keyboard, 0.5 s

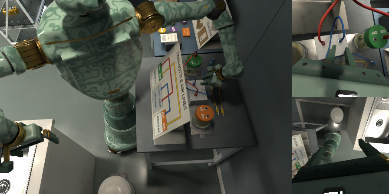R -391 638 155, 0 100 0, -93 0 -36, 110. L 280 947 591, -48 84 24, 33 -8 94, 28. Base. Camera 1959, -4 89 46, 100 5 0

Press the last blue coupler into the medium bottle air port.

L> d6 r26 w12 i1 q6 l18
